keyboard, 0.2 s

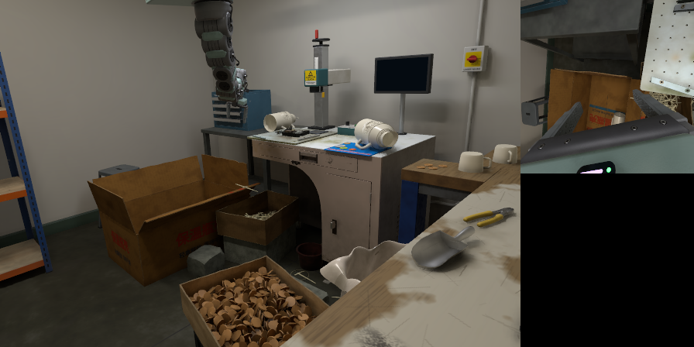R -168 274 2285, -15 92 35, 87 29 -40, 110. Base. Camera 1154, -1 27 96, 100 5 0

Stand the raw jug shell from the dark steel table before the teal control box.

> d15 r14 w7
